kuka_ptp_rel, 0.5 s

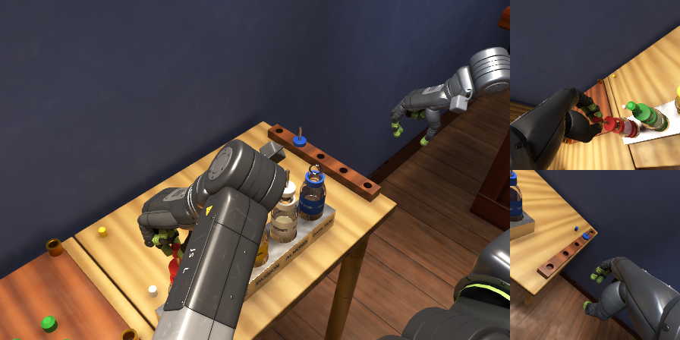R joints 111 66 -102 127 -109 62 -132, 438 -218 123, 0 0 -100, 95 31 0, 45, tips 15 17 124, 23 76 125, 6 77 126, -10 40 66, -21 39 59. L joints 144 81 -114 130 72 -97 62, 378 391 227, -1 16 -99, -92 -38 -5, 5, tips 14 -36 124, 23 -56 125, 5 -55 125, -10 -43 56, -22 -42 51. Torso joints 265. Base. Camera -27 530 775, 60 -41 -69, -56 -83 0

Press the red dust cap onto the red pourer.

R: PTP_REL {A1 0.01, A2 -0.05, A3 0.01, A4 -0.04, A5 0.02, A6 0.02, A7 0.00}
L: PTP_REL {A1 -0.64, A2 0.24, A3 0.23, A4 0.13, A5 -0.39, A6 0.20, A7 0.02}
L: GRIP(0.0)
